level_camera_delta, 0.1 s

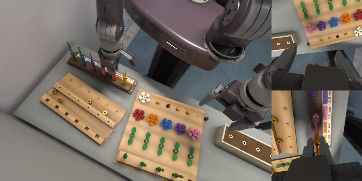R -37 544 336, 1 100 1, 33 -1 94, 17. L 286 417 127, 1 100 0, -71 1 70, 94. Base. Camera 663, 9 91 41, 99 -10 0

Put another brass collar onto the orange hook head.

R501502501500561501483 L500500500 B500500500
